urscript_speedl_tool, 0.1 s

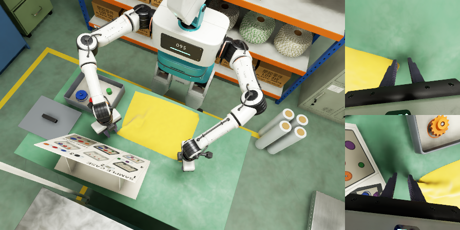R -220 1143 415, 0 100 0, 75 0 67, 34. L 148 1143 262, 0 100 0, 6 0 -100, 34. Base. Camera 1171, 7 91 42, 100 -8 0

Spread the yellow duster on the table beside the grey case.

speedl(in_tool([0.014, 0.010, -0.087, -0.01, 0.00, -0.70]), a=5) # right
rq_move(187) # right
speedl(in_tool([0.010, -0.007, -0.081, 0.01, -0.01, 0.68]), a=5) # left
rq_move(188) # left
set_base([0.000, 0.000, 0.00])
